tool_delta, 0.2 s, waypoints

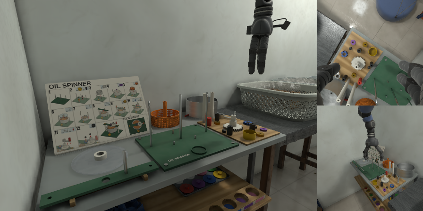R 384 49 721, 1 100 0, -54 1 -84, 120, tips 0 -74 177, 15 69 178, -15 69 178. Base. Camera 353, -1 25 97, 100 4 0

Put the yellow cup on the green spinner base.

R496501581500499463473t500512500i500482500m500482500
